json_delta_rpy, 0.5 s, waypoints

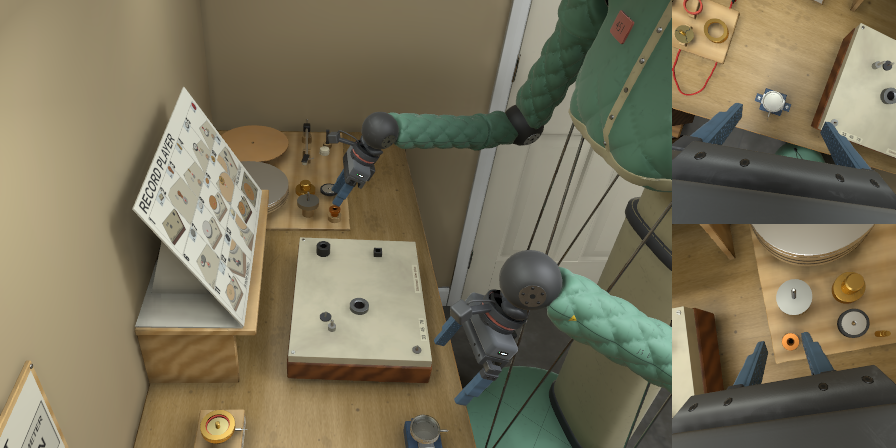R 612 -292 915, 45 -4 -89, -9 -100 0, 48. L 514 341 1009, 42 0 -91, 0 -100 0, 110. Base. Camera 819 925 1790, -13 -77 -62, -99 14 4

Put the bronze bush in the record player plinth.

{"right": {"position": {"x": 0.2, "y": 1.0, "z": -19.3}, "rotation": {"roll": 0.1, "pitch": -0.3, "yaw": 0.0}}, "left": {"position": {"x": 0.5, "y": -0.4, "z": -0.7}}, "base": {"forward": 0.0, "left": -0.1, "turn_left": 0.0}}
